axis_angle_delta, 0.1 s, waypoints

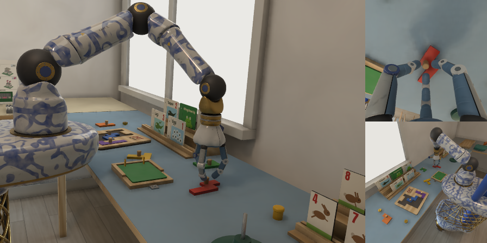R 456 -261 780, 0 -1 -100, 1 -100 1, 27, tips 0 -21 146, 19 11 147, -19 10 146. Base. Camera -138 -970 1127, 56 80 -21, 82 -56 6

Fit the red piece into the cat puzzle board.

position: -0.1 0.1 -1.3; rotation: -0.27 -0.92 0.28 0.1; gripper: 2.6; thumb: 0.0 0.0 0.0; index: -0.1 0.0 -0.1; middle: -0.1 0.0 0.0
base: 0.0 0.0 0.0
